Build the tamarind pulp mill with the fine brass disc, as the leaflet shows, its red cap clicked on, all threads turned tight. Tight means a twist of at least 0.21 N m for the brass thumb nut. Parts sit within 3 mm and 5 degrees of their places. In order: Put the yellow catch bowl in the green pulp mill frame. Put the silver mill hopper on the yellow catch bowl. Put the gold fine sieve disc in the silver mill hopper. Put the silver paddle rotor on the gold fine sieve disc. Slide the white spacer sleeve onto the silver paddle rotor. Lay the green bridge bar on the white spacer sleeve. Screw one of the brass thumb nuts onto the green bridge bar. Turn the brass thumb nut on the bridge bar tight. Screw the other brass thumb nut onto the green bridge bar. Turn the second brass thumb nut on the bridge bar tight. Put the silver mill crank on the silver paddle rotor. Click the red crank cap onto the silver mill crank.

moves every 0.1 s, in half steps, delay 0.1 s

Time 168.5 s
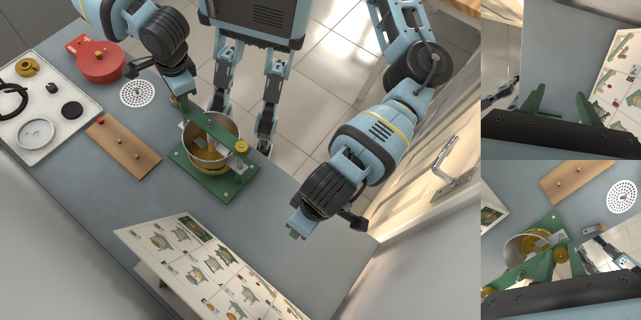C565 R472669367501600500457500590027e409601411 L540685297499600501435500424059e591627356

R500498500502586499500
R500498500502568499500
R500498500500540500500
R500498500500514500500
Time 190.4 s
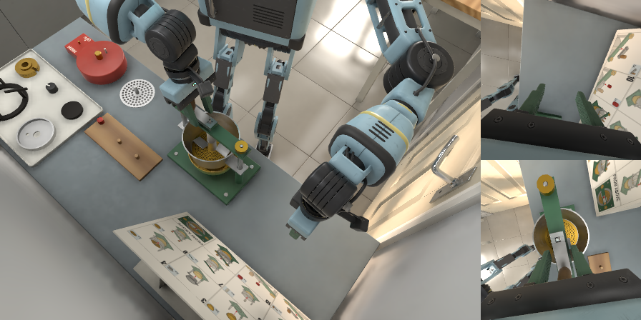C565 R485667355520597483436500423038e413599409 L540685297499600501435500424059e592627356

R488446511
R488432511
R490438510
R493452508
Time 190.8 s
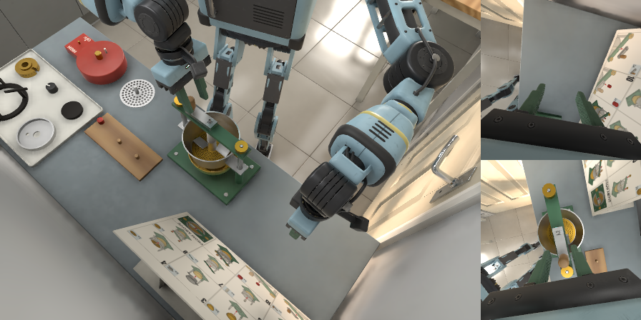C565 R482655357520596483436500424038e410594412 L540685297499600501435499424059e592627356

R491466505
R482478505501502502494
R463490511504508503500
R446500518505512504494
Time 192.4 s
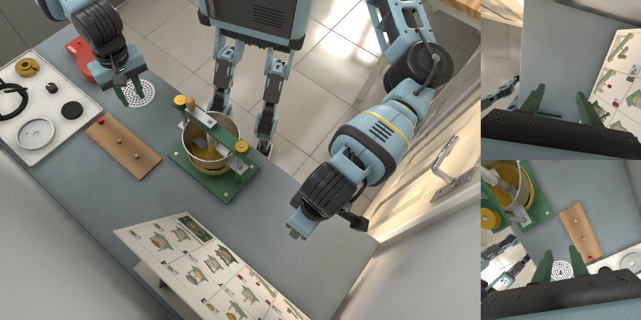C565 R440675371507599490417501444031e388600433 L540685297499600500435499424059e592627356

R423572525507514505500
R424566523507514505500
R425568525506514503500
R425568525506514503500
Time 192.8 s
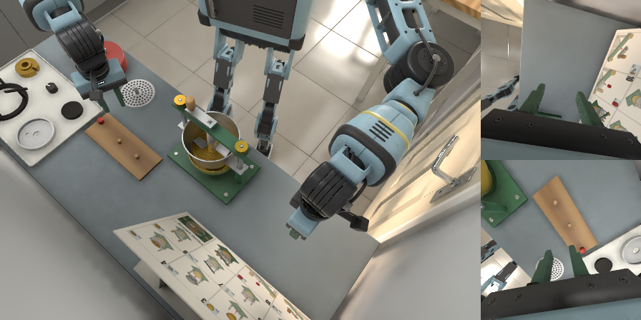C565 R423691377503600495411501454031e383608440 L540685297499600500435499424059e592627356

R428564523506514503500
R436558521506514503500e494518514
R452544517504510503500
R469528510501506502500
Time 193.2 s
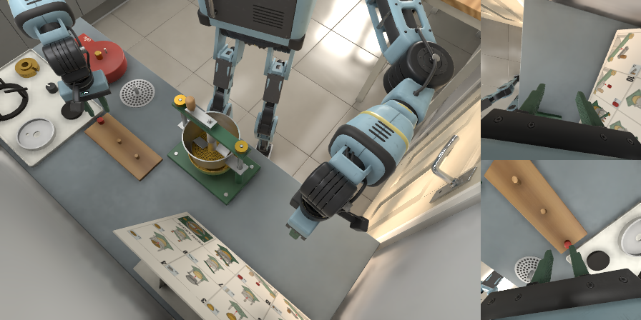C565 R408704382501600500407501464031e380614445 L540685297499600500435499424059e592627356

R485516506
R496504500
hold
hold
R500512500
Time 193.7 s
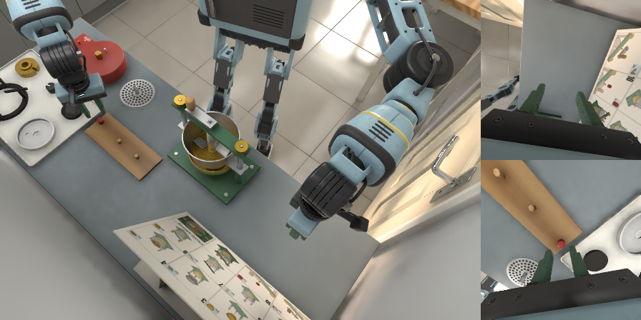C565 R405707383501600500406500465031e380615446 L540685297499600501435500424059e592627356

R500524500
R499536498503500501500
R499540498
R502534499
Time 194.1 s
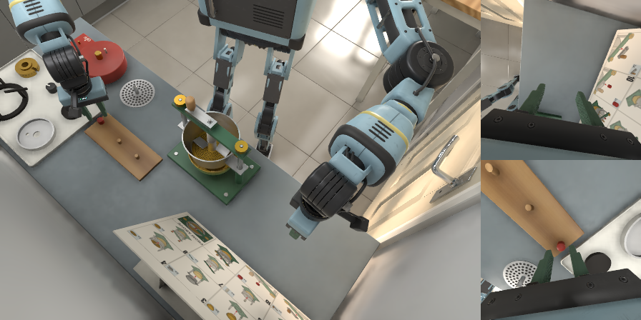C565 R405712383500600501406500465031e381618444 L540685297499600501435500424059e592627356

R500524500
R500514500
hold
hold
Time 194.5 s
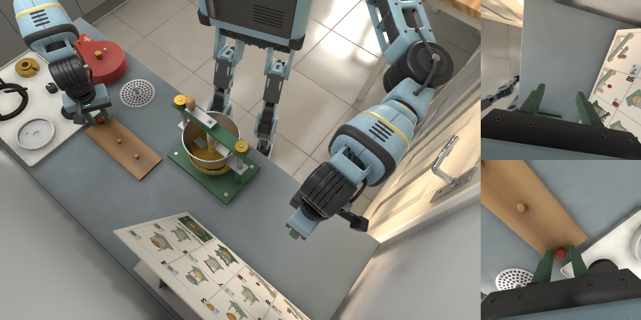C565 R405718382500600501406501465031e382621443 L540685297499600501435500424059e592627356

R500500500500500500468
hold
hold
hold
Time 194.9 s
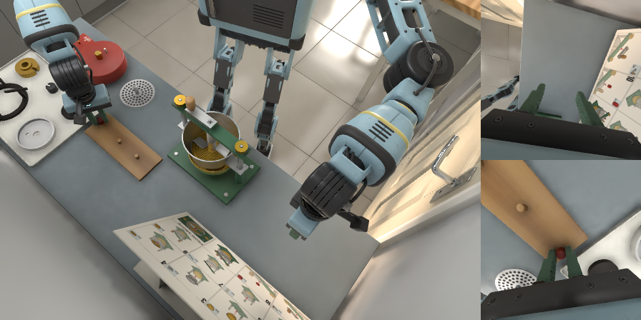C565 R405718382500600501406501465017e382621443 L540685297499600501435500424059e592627356

hold
hold
R502480499
R508460498
R525438491
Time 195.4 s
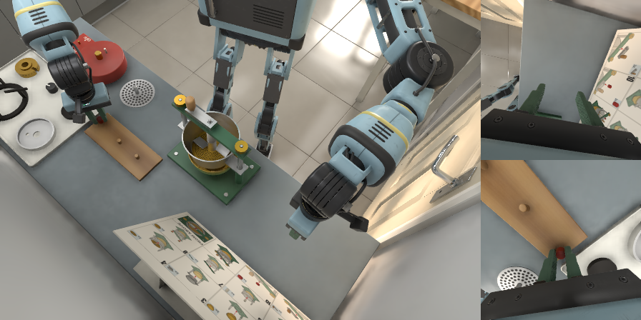C565 R405715382500600501406500466017e381620443 L540685297499600501435500424059e592627356

R543428486e503462489
R560422477e512458476
R572426473e519464467
R575426471e523466463
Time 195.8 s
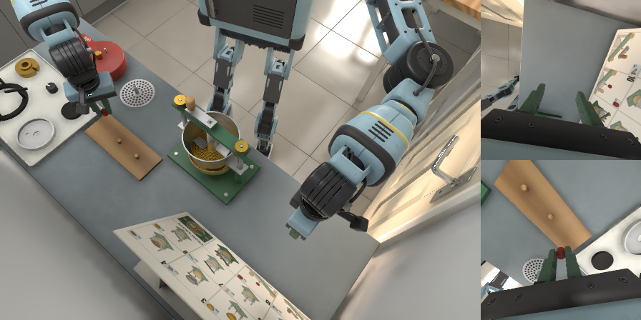C565 R416699378500600501406500465017e382612441 L540685297499600501435500424059e592628356

R576430473e526466459
R576428473e530466459
R576426473e533464460
R575426471e537462460
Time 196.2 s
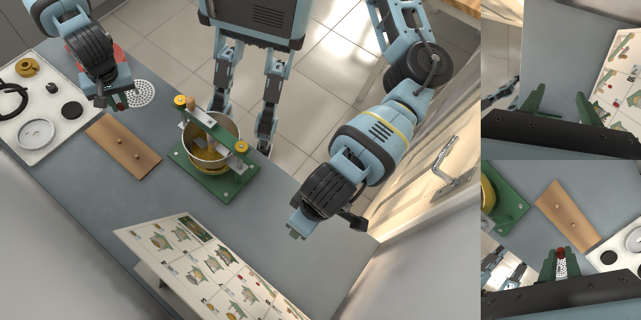C565 R432682372500600501406500465017e388605432 L540685297499600501435500424059e592628356

R576432473e541466458
R575426471e544462460
R576428473e549464460
R575428471e552464461
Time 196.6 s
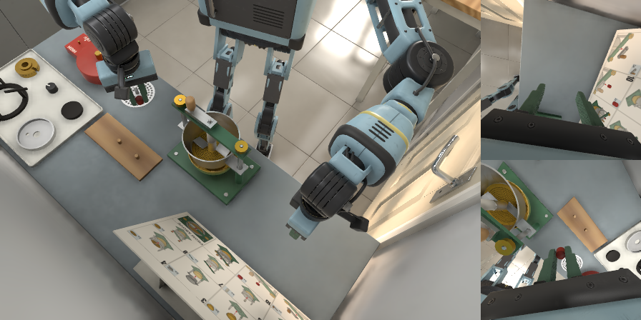C565 R449667366500600501406500465017e397596423 L540685297499600501435500424059e591627356

R577430470
R581440470
R589448468
R595466465
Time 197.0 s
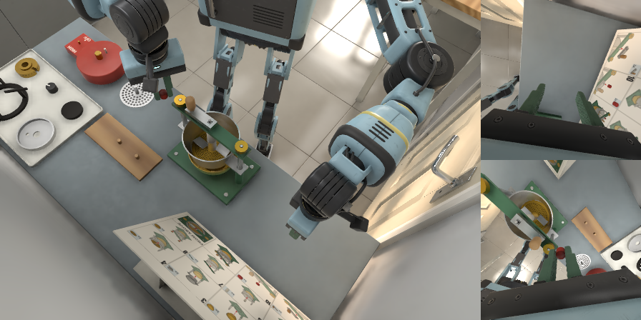C565 R467652359500600501406501465017e410589414 L540685297499600501435499424059e592628356

R595486465
R583508469
R564524475
R535534486
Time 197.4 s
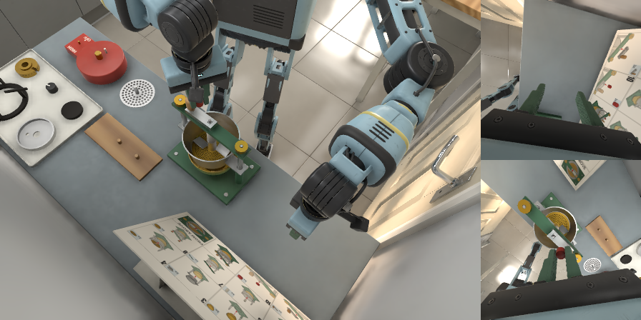C565 R486650352500600502406500465017e428589404 L540685297499600501435500424059e592628356

R513536495
R502522499
hold
hold
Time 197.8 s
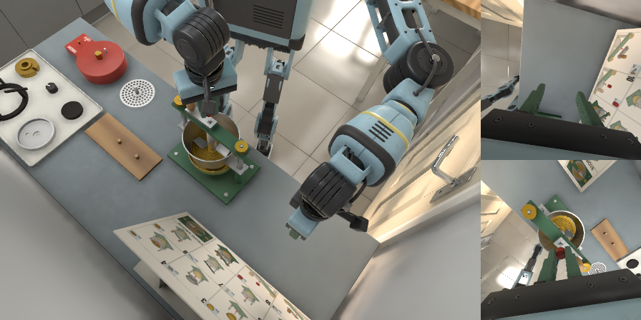C565 R490656351500600501406501465017e432592402 L540685297499600501435500424059e592628356

hold
R500514500e501498502
R500528500
R500532500
R500530500
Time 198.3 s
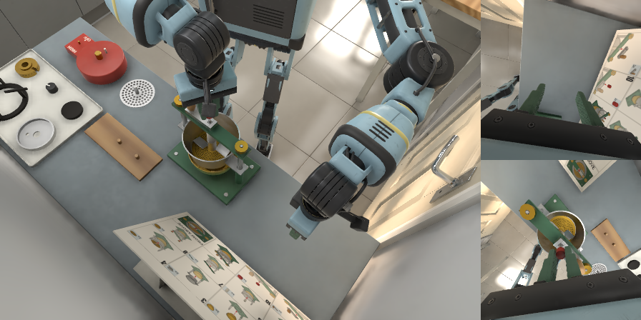C565 R490659351500600501406501465017e432593402 L540685297499600500435499424059e592627356

R500520500
R500514500
R500508500
hold
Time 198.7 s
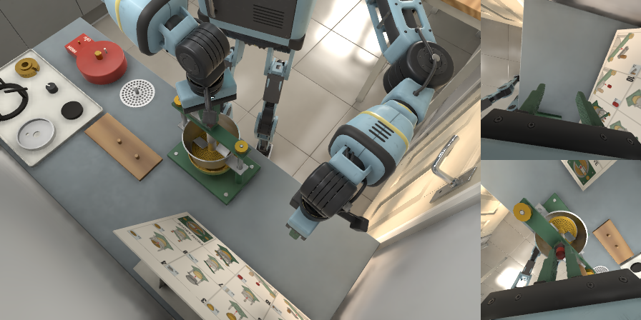C565 R489664351500600501406501465017e432595401 L540685297499600501435500424059e592627356

hold
R500502500
R500506500
R500510500
R500516500
R500522500500500500500
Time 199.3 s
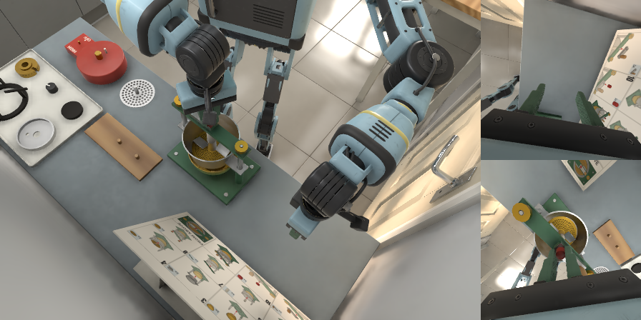C565 R490665351500600501406501465017e432596401 L540685298499600500435499424059e592627356

R500526500
R498524501
R498522501
R498524501
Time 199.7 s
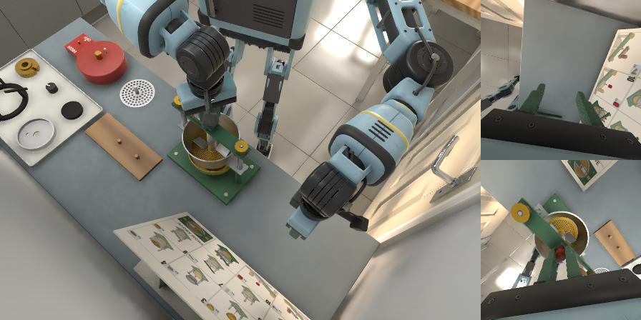C565 R490666351501600500406501465017e432596401 L540685298499600501435500424059e591627356

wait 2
R498526501
R498530501
R498536501
R498538501
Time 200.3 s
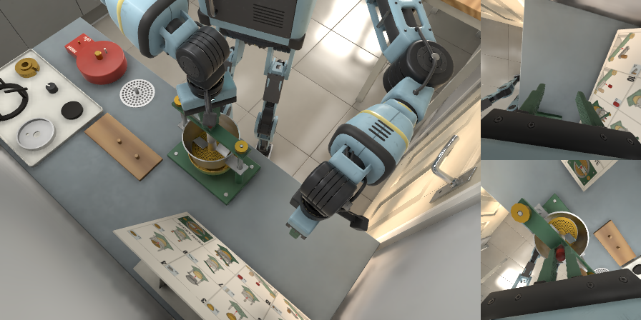C565 R490666351501600500406501466017e432597401 L540685298499600501435500424059e591627356

R498540501
R498542501
hold
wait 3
R500502496500500500513
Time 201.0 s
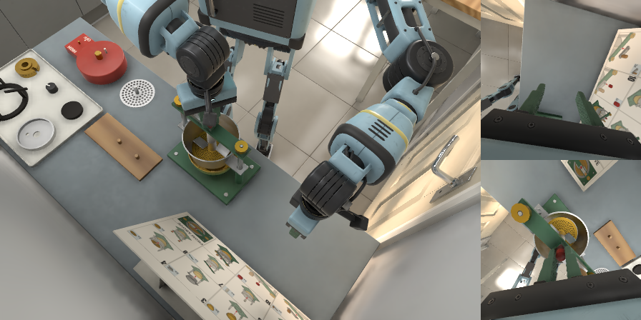C565 R490666351500600500406500466017e432597401 L540685298499600501435500424059e591628356

hold
hold
hold
R499506503
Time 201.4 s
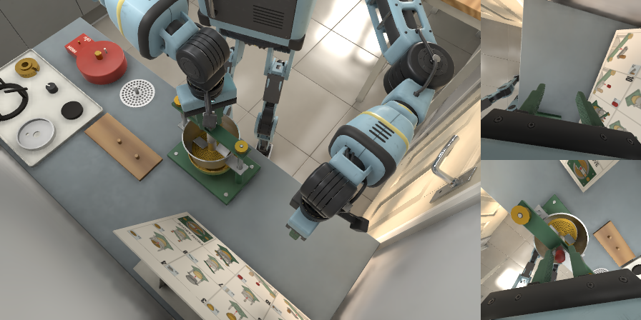C565 R490666350500600500406500466030e432597400 L540684297499600500435499424059e592627355

R498514505502500499500
R498510505
R500500504
R500496504
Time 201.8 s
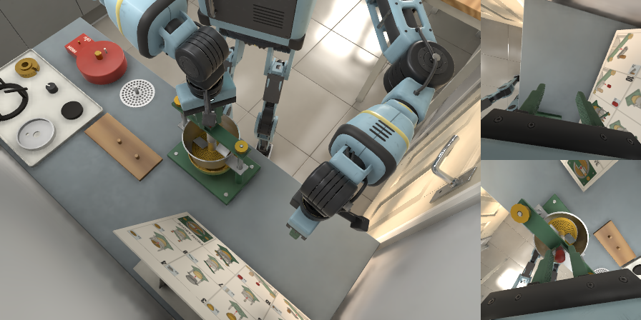C565 R489666351501600500406501466030e432596401 L540685297499600500435499424059e592627356

R499496503
hold
hold
R499502498500500500470
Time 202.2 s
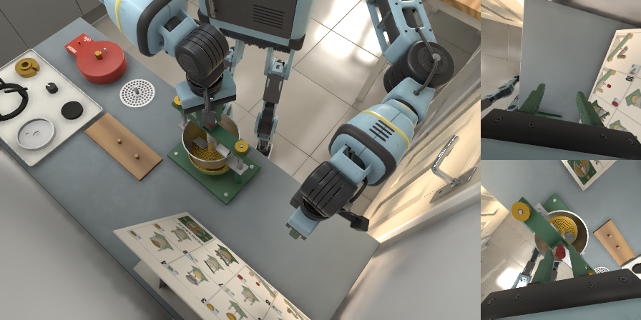C565 R489665352501600500406501466030e431596401 L540684297499600500435499424059e592627356

hold
hold
hold
hold
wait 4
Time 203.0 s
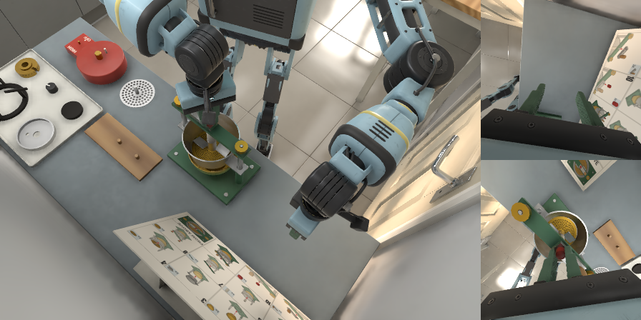C565 R489665351501600500406501466017e431596401 L540685297499600500435499424059e592627356

R500504500
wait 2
R500506500
R500512500
R500518500
R500524500
R500528500
R498526501
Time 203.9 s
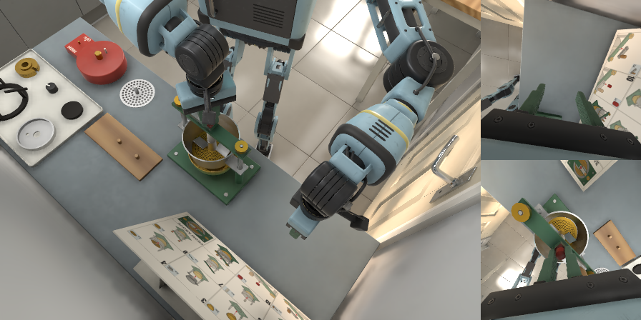C565 R489666351501600500406501466017e432596401 L540685298499600500435499424059e591627356

R499528503
R498530501
hold
R498532501
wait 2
R498534501
R498538501
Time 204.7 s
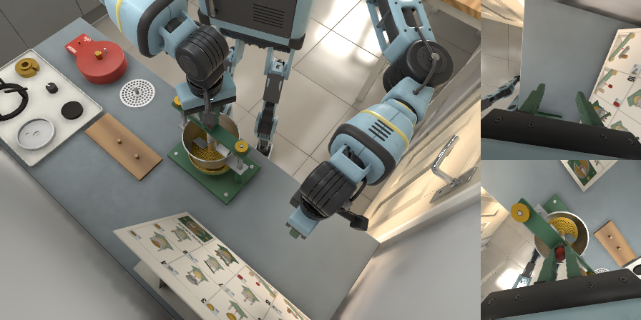C565 R490666351501600500406501466017e432597401 L540685298499600501435500424059e591628356

R498540501
R498542501
R498544501
hold
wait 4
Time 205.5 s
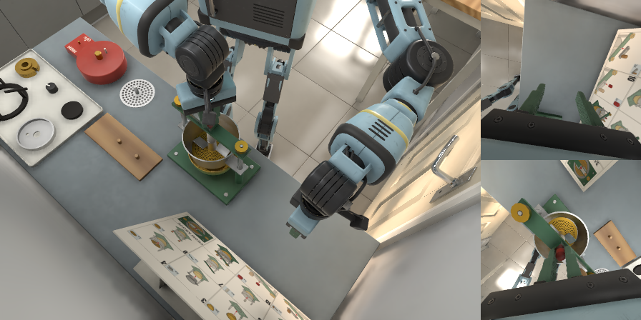C565 R490666351501600499406501466017e432597401 L540685298499600501435500424059e591628356

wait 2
R499510498
R498516501503500501513
R498518501
R499518503
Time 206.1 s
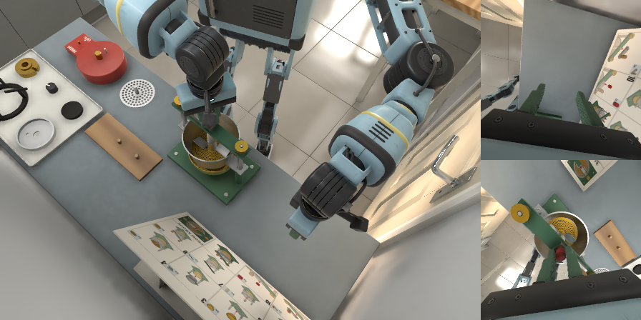C565 R489666351501600500406501466027e432597401 L540685297499600500435499424059e592628356

hold
R499516503
R499506503
R499492503
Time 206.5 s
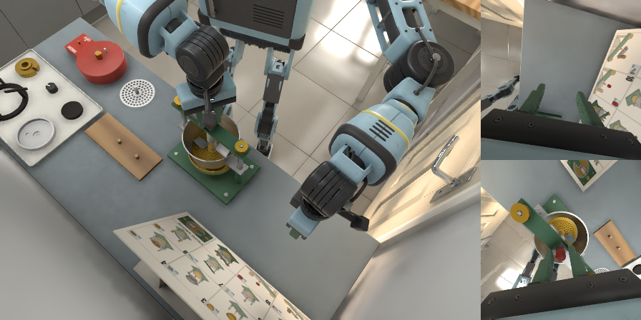C565 R489666351500600500406500466029e432597401 L540684297499600500435499424059e592627356

R500480500
R500476500
R500486500
hold
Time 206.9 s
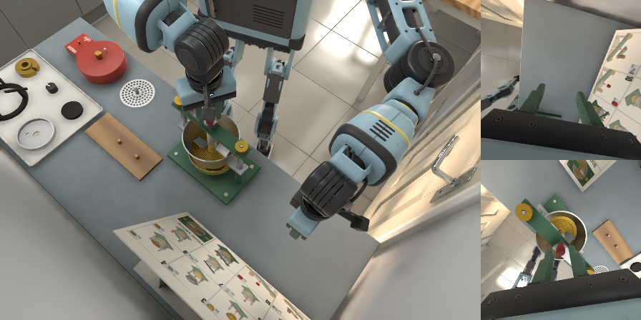C565 R489662351500600500406500466030e431595401 L540684297499600500435499424059e592627356

hold
hold
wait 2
R500496500
R502492499
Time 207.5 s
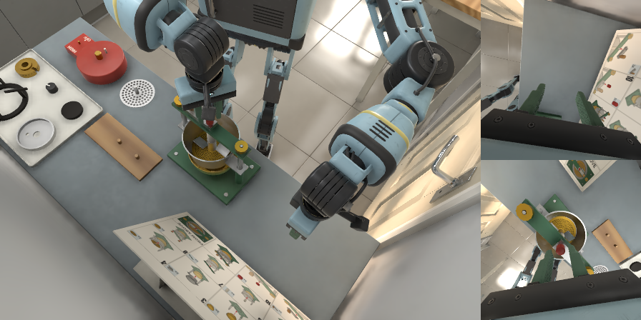C565 R489661351500600500406500466030e432594401 L540684297499600500435499424059e592627356

R502494499
hold
hold
R500502500500500500470
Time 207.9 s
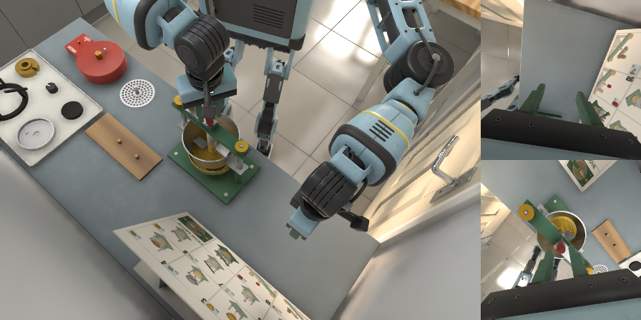C565 R490660351500600500406500466030e432594401 L540685297499600500435499424059e592627356

hold
hold
hold
hold
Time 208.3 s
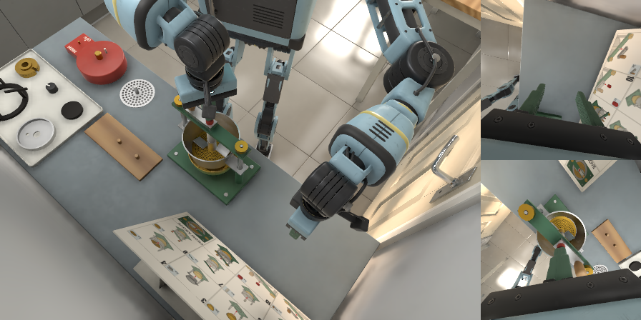C565 R490660351500600500406500466000e432594401 L540685297499600500435499424059e592627356

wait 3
R500504500
R500510500
R500514500
R500514500
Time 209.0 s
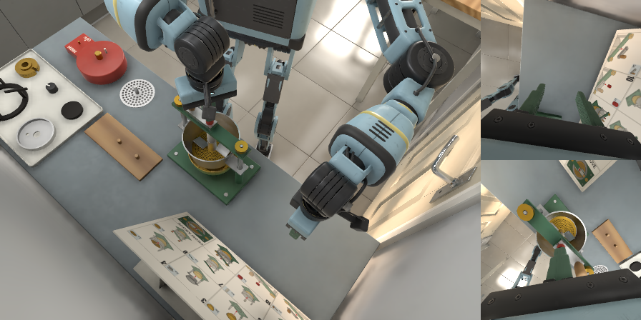C565 R490661351500600500406500466000e432594401 L540685297499600501435499424059e592627356

R500518500
R498524501
R498530501
R498534501
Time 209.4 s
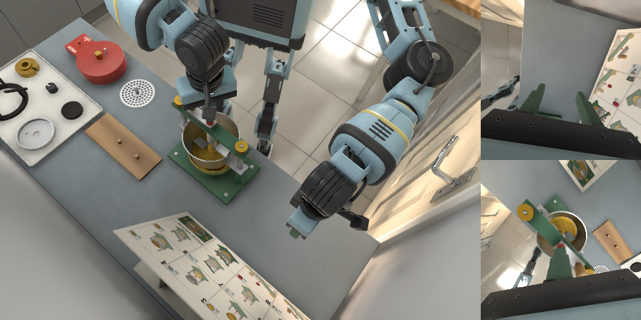C565 R490662351501600500406501466000e432595401 L540685298499600500435499424059e591627356

R498538501
R498542501
hold
hold
R498544501
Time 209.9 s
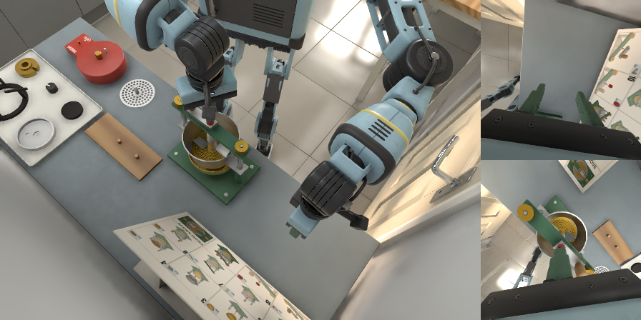C565 R490662351501600499406501466000e432595401 L540685298499600501435500424059e591628356

hold
hold
hold
R499504498
R498502501
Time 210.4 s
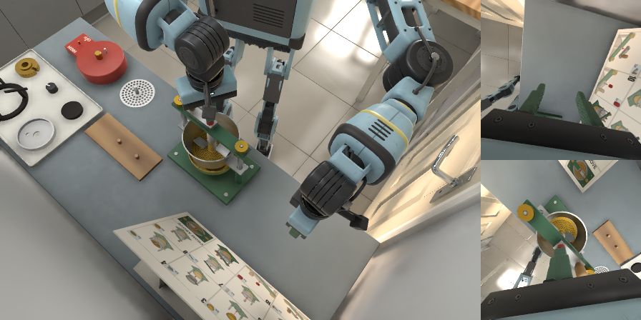C565 R490662351501600500406501466000e432595401 L540685298499600501435500424059e591628356

R499478498
R500450500
R501446502
R499464503500500500510
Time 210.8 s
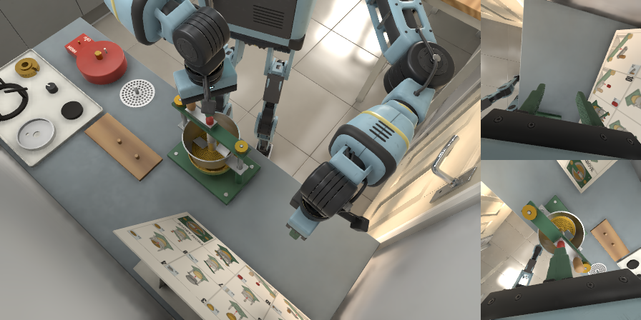C565 R490654351500600500406500466000e432592402 L540684297499600500435499424059e592627356

R491470509503500501509
R483464523502500499527
R468460547
R456460567501500502540
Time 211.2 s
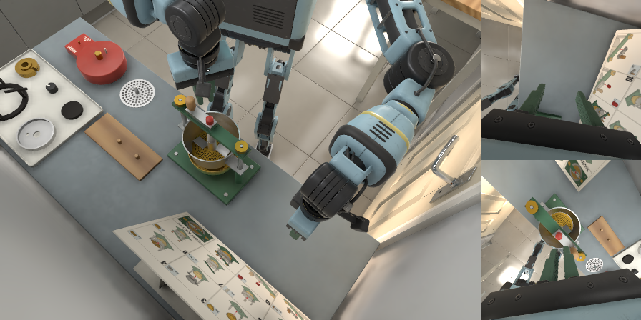C565 R487647355500600501406501466019e429588404 L540685297499600500435499424059e592627356

R455460572503500501500
R458462566503500501519
R466472550503500501500
R479482532
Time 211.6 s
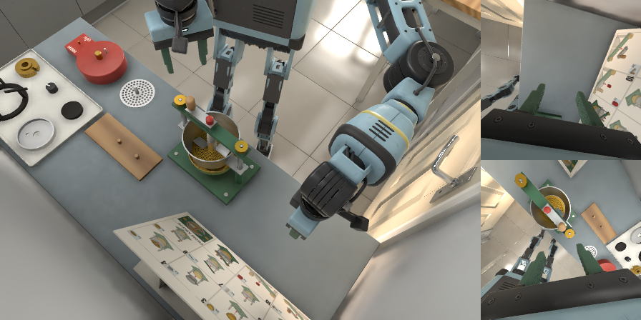C565 R477637370500600501406500466059e416581414 L540684297499600500435499424059e592627356

R490492515
hold
hold
hold
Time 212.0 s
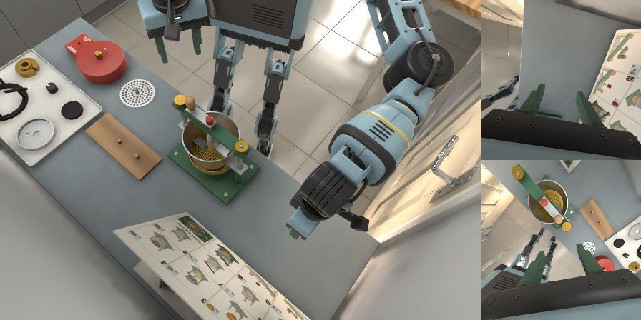C565 R475636373500600501406500466059e412580417 L540685297499600500435499424059e592627356

hold
hold
hold
R500502500
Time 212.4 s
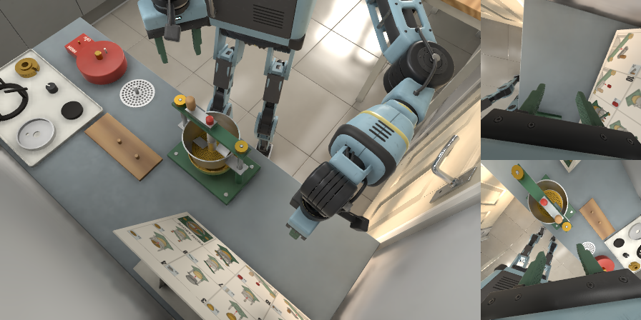C565 R475636373500600502406500466059e413580417 L540685297499600500435499424059e592627356

hold
hold
hold
hold
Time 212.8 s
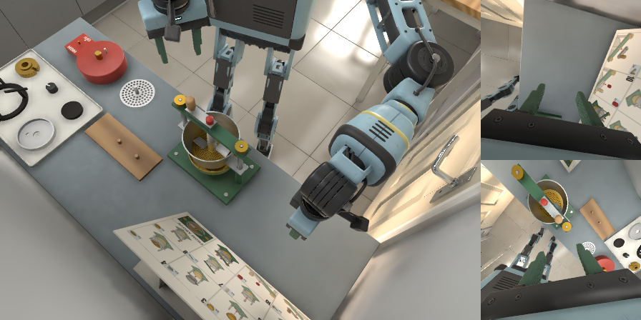C565 R475636373500600502406500466059e413580417 L540685297499600500435499424059e592627356

done
